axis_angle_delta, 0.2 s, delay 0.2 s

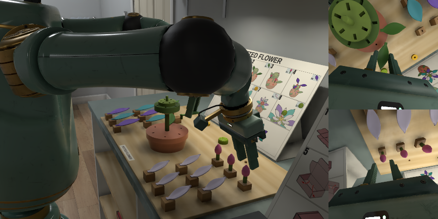R 513 -289 88, 30 0 -95, -1 100 0, 36. L 511 6 110, -15 18 -97, 74 67 1, 29. Base. Camera 97 -823 434, 34 88 -32, 93 -36 -1

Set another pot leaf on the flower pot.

right position: 0.0 0.0 0.0
left position: -3.5 -7.6 -1.0; rotation: -0.04 -0.03 -1.00 11.4; gripper: 2.3
